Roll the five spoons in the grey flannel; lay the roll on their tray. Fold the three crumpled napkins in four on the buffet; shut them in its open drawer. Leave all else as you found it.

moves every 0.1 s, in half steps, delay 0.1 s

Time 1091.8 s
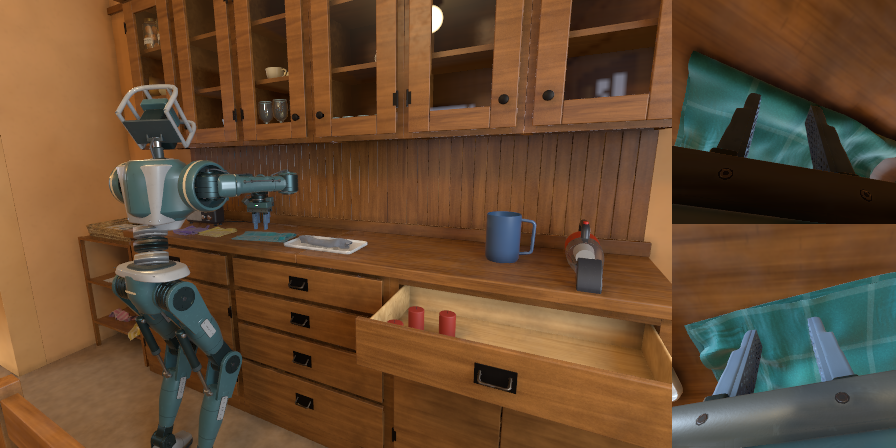C511 R405584677500600499406501535044e448524616 L403583713500600500598500481042e331525691

R475500510 L527504491500518500500
R486500506 L517502493501512498500
R494500504 L508500497501506498500
L503500499
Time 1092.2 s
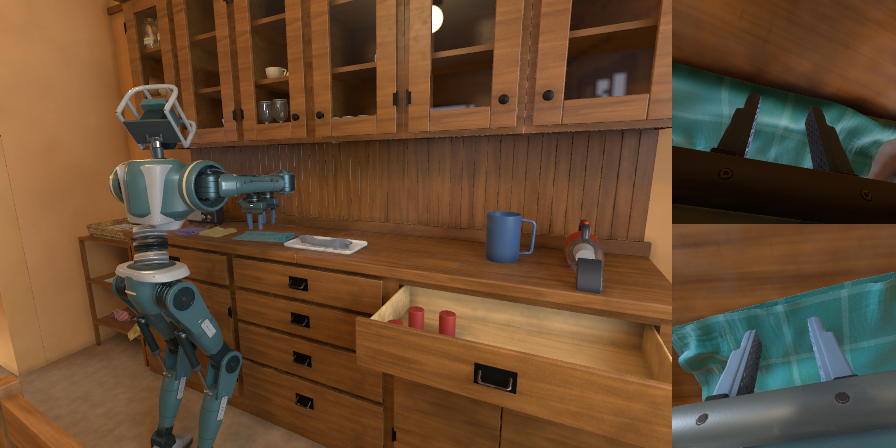C511 R400584679500600499406500535044e445524620 L409584710500600500594500466042e339525685

hold
hold
R501504498 L500504500
R501510498 L502510496
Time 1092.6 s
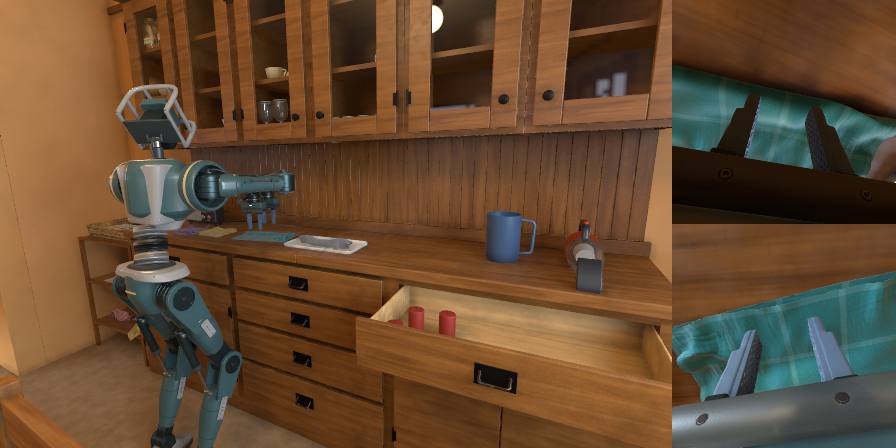C511 R399584680500600500406500535044e445524620 L410584710500600501594500465042e339525685

R504518497 L504520491
R506524496 L504526488
R505526494 L504526488
R504526496501500503500 L504524491499500502500
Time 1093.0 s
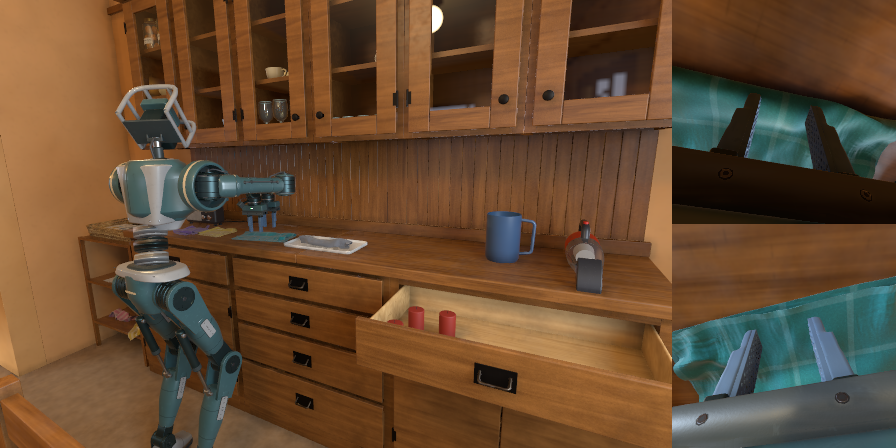C511 R400588679500600500406500535044e445526620 L410588708500600501594500465042e339528685

R504522497 L503522495
R503520499500500500500 L501520498
R500518500 L499518502
R497518501 L500518500
